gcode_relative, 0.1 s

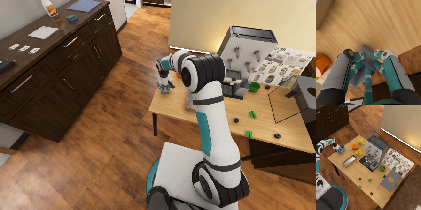R 614 318 93, 14 -9 -99, 6 99 -8, 28, tips 0 -22 146, 21 -7 146, 13 17 146, -13 18 146, -21 -7 147. Base. Head 16 58. Camera 9 208 815, 51 14 -85, 28 -96 0

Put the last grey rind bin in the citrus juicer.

G91 G1 X0.0 Y0.0 Z0.0 A0.0 B0.0 C0.0 S24.1
M100 (thumb) 0.0 3.0 0.0
M100 (index) -3.1 0.5 0.0
M100 (middle) -1.9 -2.0 -0.3
M100 (ring) 2.0 -2.4 0.1
M100 (little) 2.7 1.5 0.1
